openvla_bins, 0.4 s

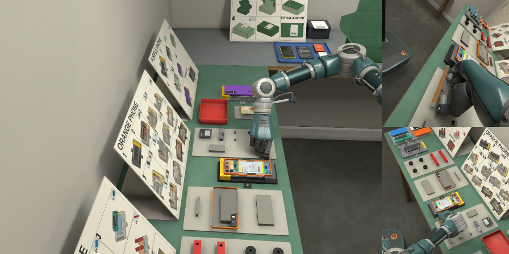R 258 87 1291, 2 81 59, -9 59 -81, 22, tips 16 21 106, 17 72 108, 6 43 74, -10 40 66, -21 39 60. Base. Camera 833, -2 -81 -59

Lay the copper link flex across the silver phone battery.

132 127 127 128 128 128 58 128 128 128 128 128 128 128 128 128 128 128 128 128 128 128 128 128 128
